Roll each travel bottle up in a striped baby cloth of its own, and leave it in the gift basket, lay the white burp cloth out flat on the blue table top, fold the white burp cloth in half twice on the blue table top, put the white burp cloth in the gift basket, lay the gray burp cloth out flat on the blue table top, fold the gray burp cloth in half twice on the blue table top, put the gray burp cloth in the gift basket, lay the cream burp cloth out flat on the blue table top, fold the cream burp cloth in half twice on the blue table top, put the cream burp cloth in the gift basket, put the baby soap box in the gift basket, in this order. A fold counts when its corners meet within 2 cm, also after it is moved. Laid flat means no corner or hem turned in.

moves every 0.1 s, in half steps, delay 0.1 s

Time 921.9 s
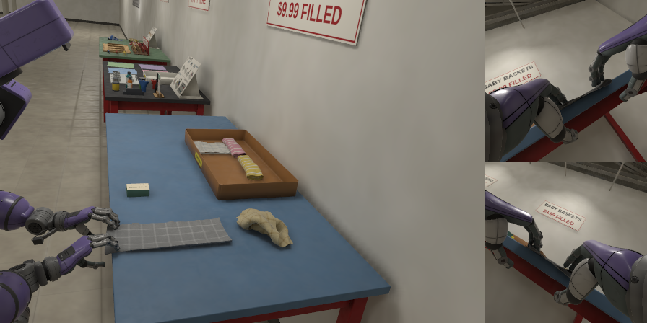C521 R428670479566550556538413532053t515513624i521581625m504581625r487581622e392640374 L419671506587550501450587500054t515487624i521418625m504418626r488419621e296645506

R499496502t500504500i500496500m500496500r500496500 L498496499t500499500i500502500r500501500
R499494502t499500500i500499500m500499500r500497500 L497494497t500497500i500505500m500505500r500502500
R499494502t500504500i500497500m500498500r500497500 L495494496t500496500i500505500m500505500r500504500
R500494500t499500500i500499500r500498500 L495494496i500505500m500505500
R500496500t500504500i500495500m500495500r500496500 L495494496t500496500i500505500m500506500r500505500
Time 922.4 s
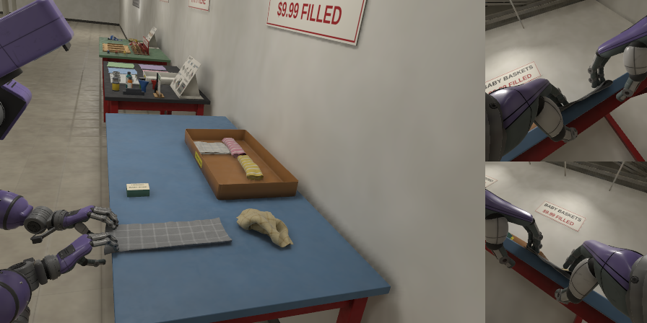C521 R427669479566550556538413532043t515519624i521576625m504578625r487574622e392640374 L418670506587550501450587500042t515481624i521424626m504423626r488425621e295645505

R500496500t500504500i500495500m500495500 L497494497t500496500i500505500m500506500
Rm500495500 Lt500496499m500502499r500504500
R500498500i500499500m500499500r500497500 Lt500499500m500503499r500501500
Rt500508499i500496500m500498500r500496500 Lt500498499i500503499r500503500
Rt500499500i501500500m500499500r500499500 Lt500492499i500506499m500504500r500504500
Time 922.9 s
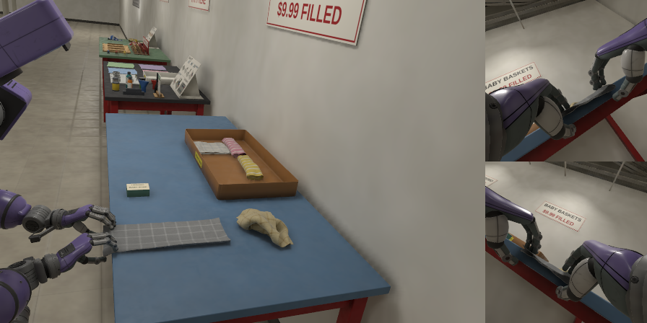C521 R427668479566550556538413532034t515523624i521571625m504572625r487570622e392640373 L418669505587550501450587500034t515477624i521428626m504427625r488430621e294644505

Rt500505499i500496499m500497499r500497500 Lt500499500i500502500m500501500r500501500
Rt500497501i500501500m500499500r500503500 L498502499t500494499i500505499m500502499r500502500
Lt500505501i500499500m500501500r500496500
Rm500501501
hold
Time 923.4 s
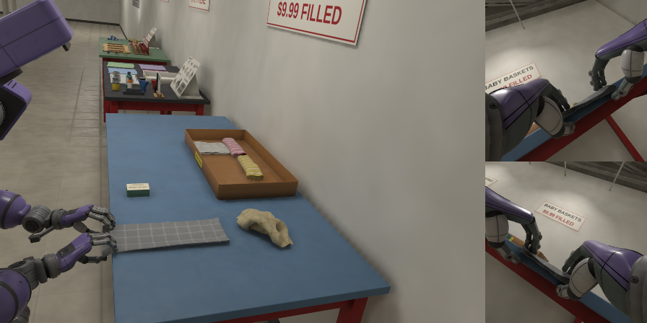C521 R427668479566550556538413532032t515523625i521570625m504571625r487571622e392640373 L418669505587550501450587500032t515475624i521429625m504428625r488430621e294644505

hold
hold
R499504497t500499500i500502500m500501500r500501500 L502500501
R499506497
R499508497i500501500 Li500501500m500502499
L502500501501500498500t500499500i500502500m500503499r500501500
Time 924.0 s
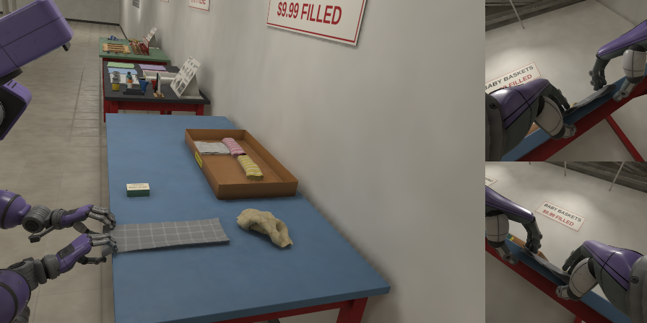C521 R427669479566550556538413532035t515522625i521572625m504572626r487572622e392640373 L418669505587550501450587500034t515477624i521428625m504428626r488428621e294644505

Lt500495499m500502499r500505500
Rt500501500i500499500m500499500r500499500 L502500501t500498500i500502500m500502500r500502500
R502502501501500498500 L502500501499500497500t500497500m500501500r500504500
R505500504503500497500t500502500i500498500m500497500r500497500 L502498501t500493499i500505499m500502500
R509498505503500497500t500504499m500498499r500494500 Lt500501500i500501500m500501500r500501500
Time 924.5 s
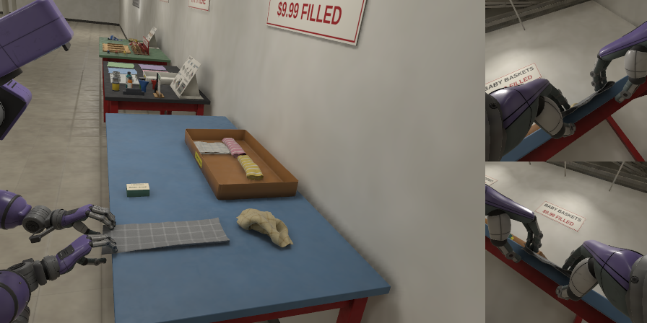C521 R427669479566549556537413532034t515523625i521572625m504572626r487571622e392640374 L418669505588548500452588499029t515474624i521430625m504429625r488433621e295645505

R509498505503500497500t500509498i500496499m500497499 L502498501501500498500t500497500i500503500m500502500r500502500
R508498503t500503500i500496500m500496500r500498500 L502498501t500501501i500501500r500500501
R504496501t500502500i500498500m500499500r500498500 L502498501501500498500t500499500m500501500r500502500
Rt500498501i500500501m500499500r500501500 L503498499t500492498i500505499m500503499r500503500
Rt500501500i500499500m500499500r500498500 Lt500499500i500501500m500500501r500501500
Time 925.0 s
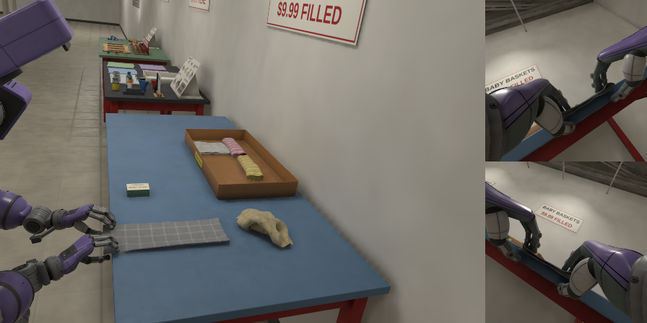C521 R429668480567547557536412530025t515528624i521568625m504568625r487566622e393640375 L419668505588547501453588500024t515471624i521432625m504432625r488435622e295645505

Rt501508498i500495499m500497499r500497500 L500500500t500495499i500503500m500501500r500501500
Rt500499500i500499500m500499500r500501500 Lt500505501i500500501m500501500r500497500
Lm500502500
Lr500498500
Li500501499
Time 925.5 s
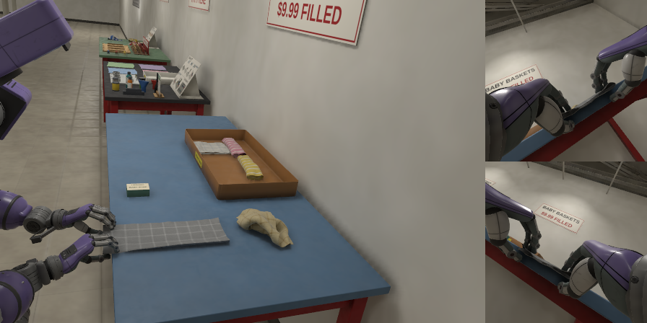C521 R429668480567547557536412530024t515528624i521567625m504567625r487567622e393640375 L419668505588547501453588500023t515471624i521434626m504433625r488434622e295645505

Ri500499500r500499500 Li500503499r500501500
R500496500t500501500i500497500m500498500r500496500 L502496501t500499500r500505500
R499490502t500504499i500497499r500495500 L504490500t500494499i500505499m500502499r500506500
R499486502t500502500i500497500m500498500r500497500 L505488498t500498500i500502500m500503500r500502500
R497486501t500504500i500495500m500495500r500496500 L503488497t500497500i500504500m500505500r500503500
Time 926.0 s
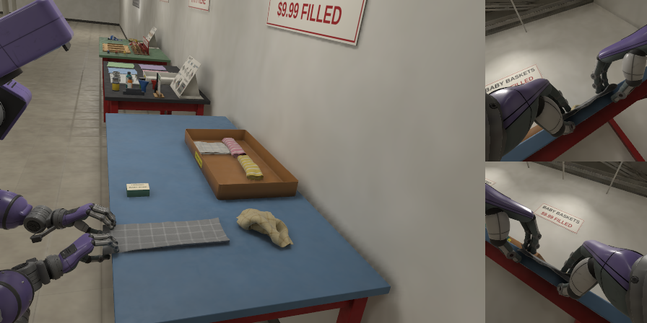C521 R429667480567547557536412530020t515530624i521564625m504565625r487563622e393640374 L419667505588547501453588500017t515468624i521438625m504435625r488439622e295645505

R498490499t500507501r500494500 L501488498t500498500r500504500
R498492499t500503501i500495500m500495500 L498490499t500497500i500504500m500505500
R498494499t500504500i500495500m500495500 L498494499t500497500i500504500m500505500
Rt500504498i500497499m500498499r500497500 Lt500497500r500501500
Rt501511497i499494498m500497499r500496500 Li500501500m500501500r500501500
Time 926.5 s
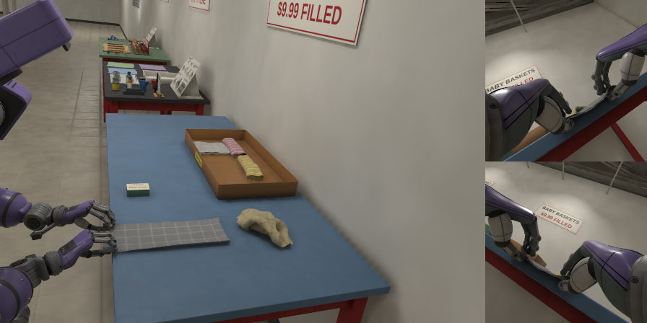C521 R428665480567547557536412530006t515536624i521557625m504558625r487556622e393640374 L419665505588547501453588500007t515465624i521443625m504443625r488443622e295644505

Rt501516494i499492497m500496498 Lt500494498i500503499m500502499r500505500
R501500498t501514495i500492497 Lt501488496i500507497m500504498r500506500
R501498498i500492497 L499498502t501485495i499509497m500505498
R501496498 L499496502t501488496
R500494500 L499494502
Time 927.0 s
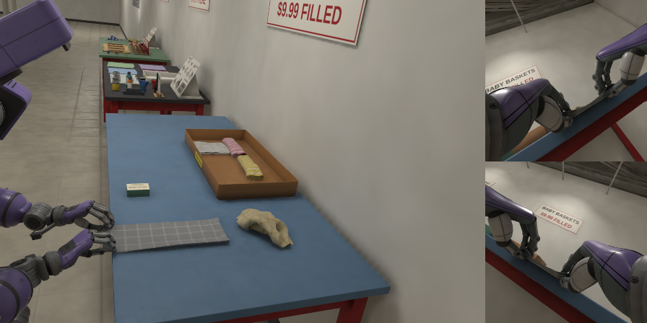C521 R428664480567547557536412530000t515541623i521556625m504557624r487553622e393639373 L419664505588547501453588500000t516459623i520445625m504445624r488449622e294644505

Rm500497499 Lt501488496i500508497m500504499
Li500509497r500501500
hold
Lt501487495m501504498r500501500
Li499510496r500501500
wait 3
R504494501497500501500 L504494501499500502500i500510497
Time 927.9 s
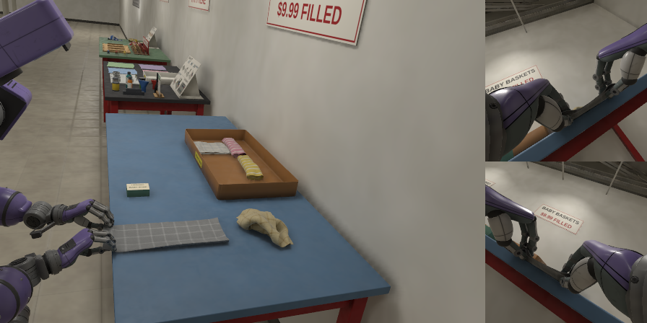C521 R428664480567547557536412530000t515541623i521556625m504557624r487553622e393639373 L419664505588547501453588500000t516459623i520445625m505447624r488450622e294644505

R509486503497500503500 L508486503499500504500
R515478506495500507500 L515476506499502508500
R521472508494502511500 L521472508498502512500t500489496i499508497m500503499r500501500
R526464510491500514500 L526464510498502516500t500494498i499505498m500501500
R529462508489500517500 L530462511497504520500t500495498
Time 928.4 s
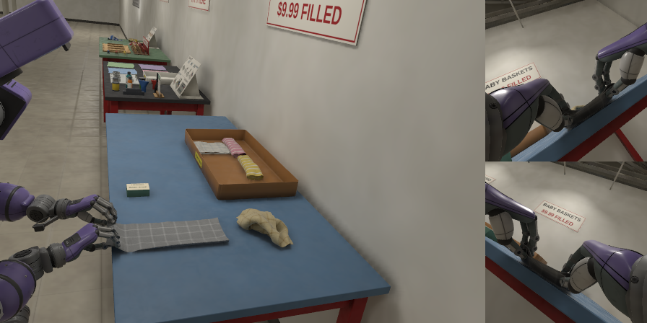C521 R432659481565553555541415534000t515541623i521556625m504557624r487553622e395638372 L422659506585553499447585499000t516460623i521446625m505448624r488451622e296645510

R533462510488498521500e539482499 L534460512495506524500t500494498
R534466512487496523500 L534464512495506524500t500495498
R532468512487496523500 L532470512495504526500t500493498
R529472508487496523500 L528472510495504526500t500495498
R527474508487494523500 L526474510497504526500
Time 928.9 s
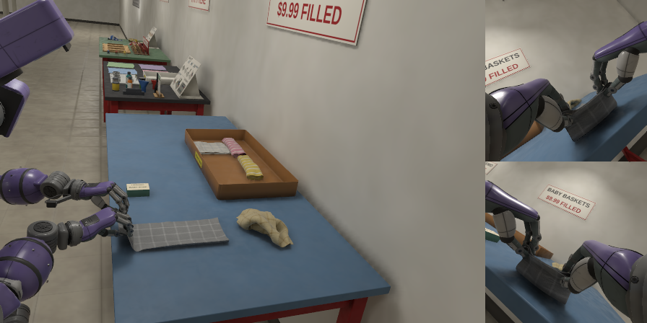C521 R440650484550572549556431545000t515541623i521556625m504556624r487553622e406632373 L431650509569572493428569499000t516460623i521445625m505448624r488451622e309649524

R526474510488494526500 L524474509497504526500
R523472508488496526500 L523472508494504528500t500494498
R517472506487496525500 L516472508494504528500t500492498i500506498
R513472505487498525500 L514472507494504528500t500495499i500504499
R513472505487498525500e549460518 L513472505494504528500
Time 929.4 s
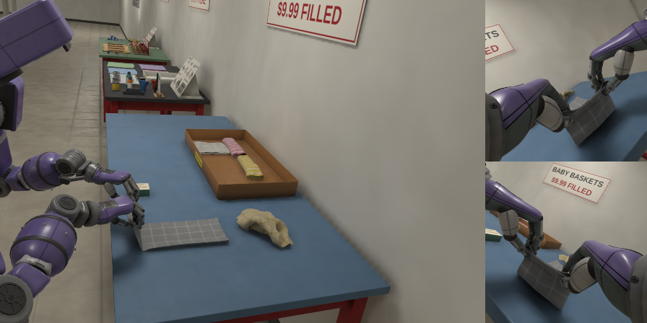C521 R445644486532585542567448553000t515541623i521556625m504556624r487553622e419624377 L435644511552585487415552499000t516460624i521445625m505448624r488451622e327649536

R511472504487498525500 L511472504494502528500t500493498i500506498
R511470504487498525500 L509470503497502526500t500494498i500505498
R509468503488498526500 L509468503497502526500
R509464503487498523500 L511464504494502528500i499506498
R509458503487498523500 L511458504494502528500t499494498
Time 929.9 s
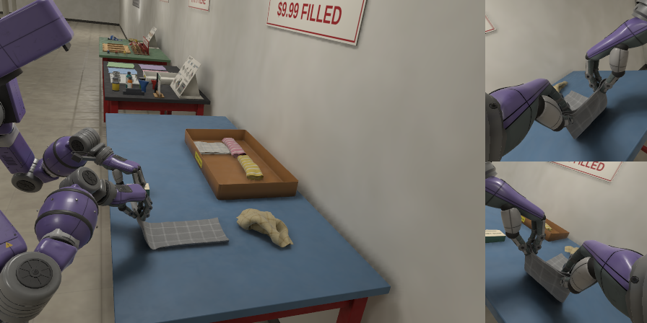C521 R447636486512594532575470559000t515541623i521556625m504556624r487553622e430614383 L437636512530594482405530499000t517460624i522445625m505448624r488451622e349645543

R509454505487498523500 L509454503495500524500t500492497i499507498m500502500
R508450503488500521500 L508450503496500522500t500490496i499508497
R506450502491500518500e530458524 L506452502497502520500t500492497i499507497r500501500
R504456501493500514500 L504456501498502516500t499494498i500505498e558456521
R504462501494500511500 L504462501500500513500e540452530
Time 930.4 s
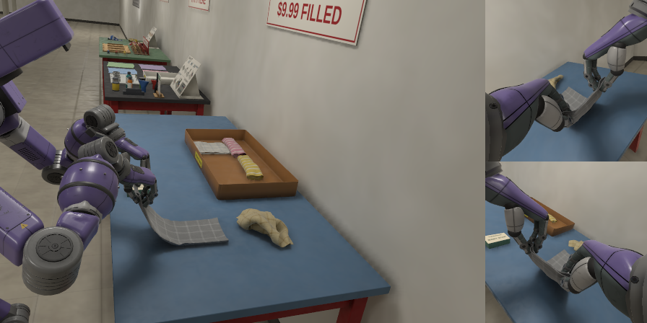C521 R448623487493597522578492562000t515541623i521556625m504556624r487553622e438604390 L439623512508597478400508499000t516460624i521446625m505449625r488452622e368635547

R502472501495500507500 L503470503499500508500t500493498i500506498e526460529
R502480501496500505500 L501480503498500506500t500491497i499507498e516472521
R500490500 L500490500t500493498i499506498
Lt500491497i499507498
L500500500t500489496i499508497m500502499
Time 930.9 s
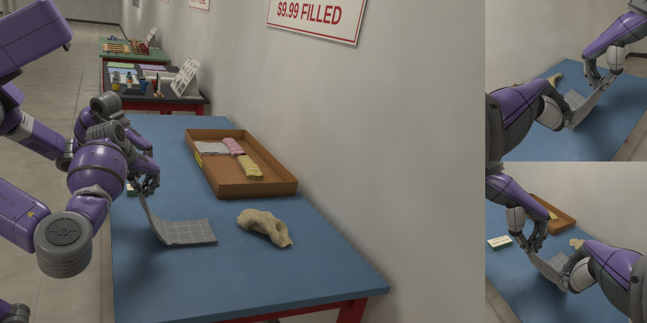C521 R448618487489597519578496562000t515541623i521556625m504556624r487553622e440601392 L439618512504597477400504499000t516460624i521446626m505448625r488452622e372629551

Lt500493498i500506498m500501499
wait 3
Lt499493498
hold
R502500501
R508502503 L506502502r500501500e502492507
R513504505 L515504506499498502500m500502500e501486515
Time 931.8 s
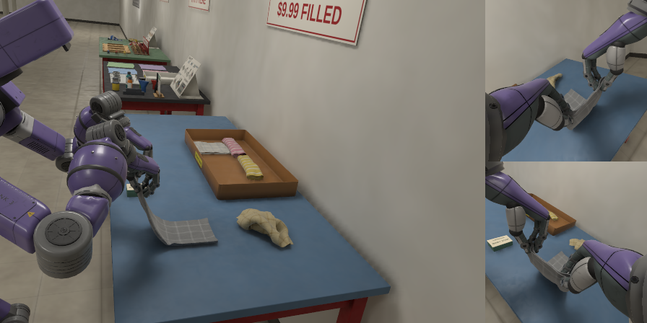C521 R448618487489597519578496562000t515541623i521556625m504556624r487553622e440601392 L439618512504597477400504499000t517460624i522446626m504448624r488452622e372629552

R521508508499502502500 L523508508e500482517
R528510510 L530510511501498503500
R533514514499502502500 L536514513501498503500t499492497i499507498
R539518515499504502500 L539516515i499506498
R539520515499504502500 L539520515499498502500
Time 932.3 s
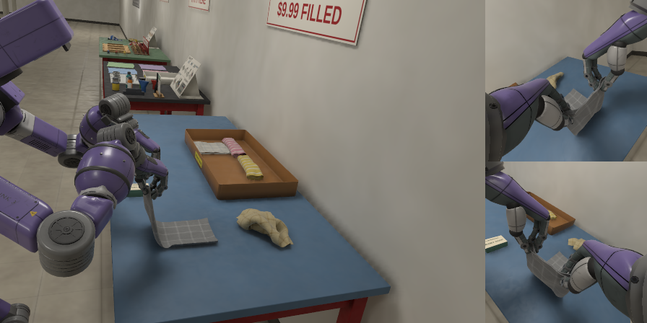C521 R455621490488597519579498561000t515541623i521556625m504556624r487553622e440602395 L447621515502597478400501497000t516461624i522446626m504449625r488453622e374626553

R539520516497502501500 L539520515499498502500
R539522516497502501500 L539522515499498502500
R539524515499502504500 L540524513501498503500
R536526513499500504500 L538526512500498504500
R536528513497500503500 L536528513500500504500
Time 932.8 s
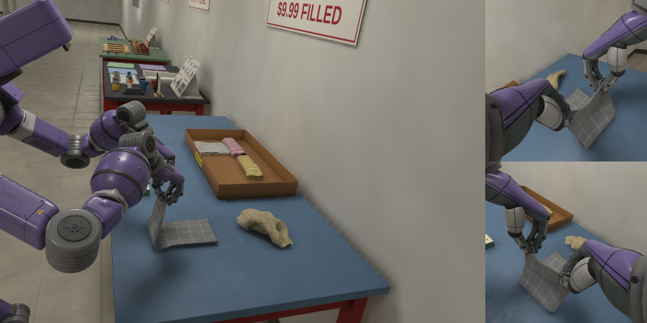C521 R467628494485597517580502559000t515541623i521556625m504556624r487553622e441604400 L458628519499597477400498495000t516461624i521446626m504449625r488453622e378625551

R536528513497500503500 L534530512500500504500
R534530512497500503500 L534530512500500504500
R534530512497500503500 L534530512499500504500
R534532512497500503500 L534530512499500504500
R534530512499500504500 L534530512500500504500
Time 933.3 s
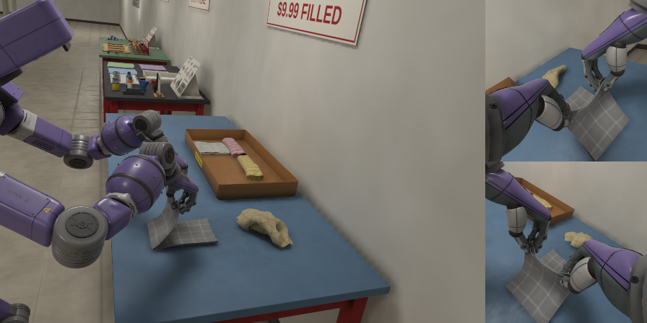C521 R475636498482597514580507560000t515541623i521556625m504556624r487553622e441605406 L467636522494597477400493496000t516461624i521446626m504449625r488453622e381623548

R534532511 L534532512
R534532512497500501500 L534532512501500503500
R534532512497500503500 L534532512500498504500
R532530512 L532530512i499507498m500502499
R532532512499502502500 L532532512499500502500i499506498
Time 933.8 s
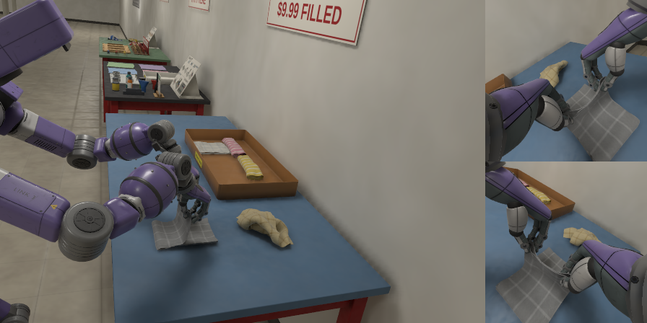C521 R483643500479597512580510560000t515541623i521556625m504556624r487553622e441607414 L475643525491597477401490495000t516461624i521446626m504449625r488453622e387621545

R528528510497502501500 L528528510499500502500
R524524509497500501500 L524524509
R519518507 L519518507
R511514504500500500500 L513512505502500501500
R506506502 L506508502
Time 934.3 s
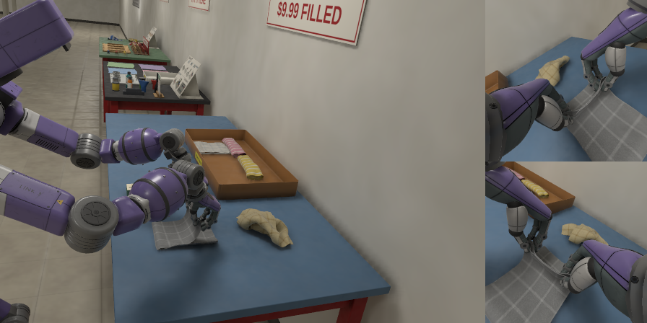C521 R490649503477597511580512559000t515541623i521556625m504556624r487553622e441607420 L481650527490597477401488496000t516461624i521446626m504449625r488453622e390619542

L502502501500500500500
hold
hold
hold
R504504500 L502502501
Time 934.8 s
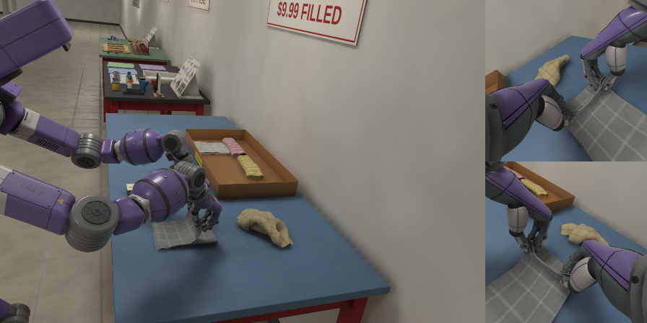C521 R490650503477597511580512559000t515541623i521556625m504556624r487553622e441607420 L481650528489597477401488496000t516461624i521446626m504449625r488453622e390619542

R506506502 L506506502
R509510503499500502500 L509510503
R513514505 L513514505
R517518506 L517518506499500502500
R519520507 L519518507
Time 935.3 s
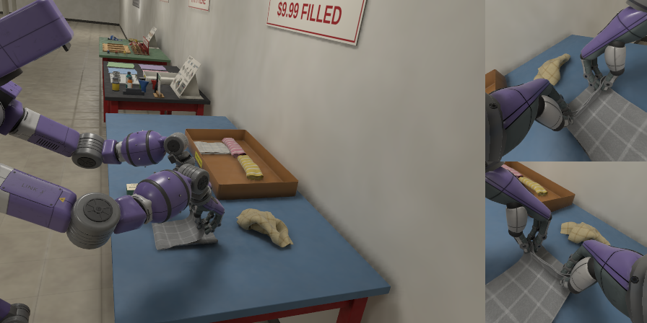C521 R493653504476597511580513559000t515541623i521556625m504556624r487553622e441607423 L484653529489597477401487496000t516461624i521446626m504449625r488453622e393617540

R521520506 L519520507
R519520507 L519520507
R517518506497500501500 L517518506502500501500
R515514506 L515516506
R511510504 L511512504
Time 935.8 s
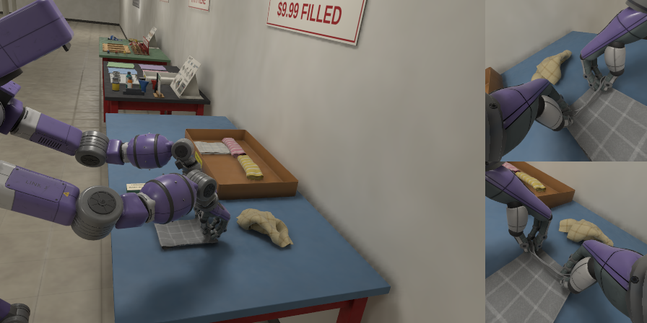C521 R498658506476596510579514559000t515541623i521556625m504556624r487553622e440606431 L489658530488597477401486496000t516461624i521446626m504449625r488453622e397614537

R508508503 L508508503500500500500
R504504501 L504504501
hold
hold
hold
R504502500 L504500501t500492498
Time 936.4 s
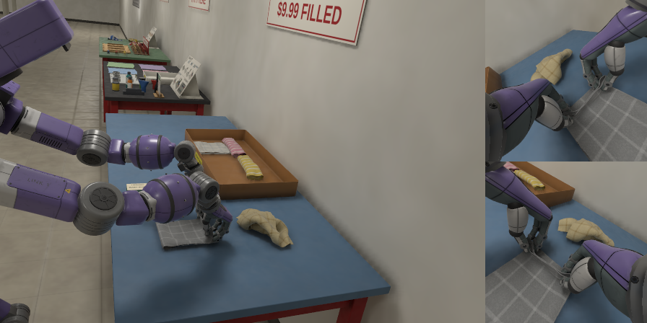C521 R499659506476597510580514559000t515541623i521556625m504556624r487553622e440605432 L490659530488597477401486496000t516461624i521446626m504449625r488453622e398613536

R506502502t501508497i499495498m500499499r500502500 L508500503t500494498i500504498m500500499r500498500
R507500505t500499500i500501500m500502500r500506500 L508500503t499502499i500497499m500494500r500492500
R507500505t500493502i500504501m500504501r500507500 L506502500t499501500i500498499m500495500r500492500
R505500504t500489502i500507501m500506501r500508500 L507500498t499508501i500493500m500491501r500488500
R504500506r500506500 L509500499t500509501i500492501m500492501
